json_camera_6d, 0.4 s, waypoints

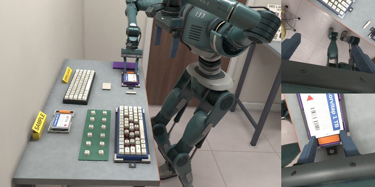R -55 -122 1470, -7 98 17, -99 -5 -10, 49. L 86 -163 970, -9 86 50, -39 -50 77, 110. Base. Camera 667, 9 -86 -50
{"right": {"position": [-0.055, -0.122, 1.470], "rotation": [0.093, 0.179, -0.980, -0.993, -0.054, -0.104], "gripper": 0.049}, "left": {"position": [0.086, -0.163, 0.970], "rotation": [-0.916, 0.124, -0.382, -0.391, -0.498, 0.774], "gripper": 0.110}, "base": [0.000, 0.000, 0.000]}

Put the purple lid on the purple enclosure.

{"right": {"position": [-0.056, -0.134, 1.464], "rotation": [0.068, 0.181, -0.981, -0.994, -0.069, -0.082], "gripper": 0.059}, "left": {"position": [0.086, -0.163, 0.969], "rotation": [-0.916, 0.124, -0.382, -0.390, -0.498, 0.774], "gripper": 0.110}, "base": [0.000, 0.000, 0.000]}
